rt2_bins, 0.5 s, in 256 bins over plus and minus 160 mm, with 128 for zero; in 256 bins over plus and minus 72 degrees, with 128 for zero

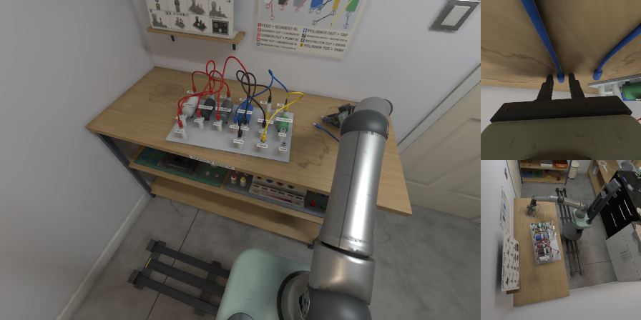R 791 -2 817, 39 61 -69, -84 54 0, 30. Base. Camera 2 173 1422, 56 19 -80, 32 -95 0

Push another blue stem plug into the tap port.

0 127 127 133 128 128 128 255 128 128 128
